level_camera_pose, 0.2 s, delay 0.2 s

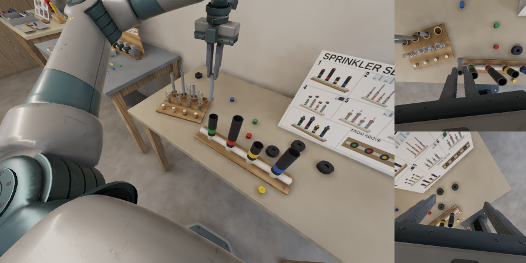R 566 150 239, 0 100 0, 9 0 -100, 128. L 58 287 520, 0 100 1, 88 1 -47, 16. Base. Camera 569, 0 77 64, 100 0 0
R641538310500600500509500400128 L514572380500600501588501453016 B500500500

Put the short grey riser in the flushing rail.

L517572359500600500588500453000
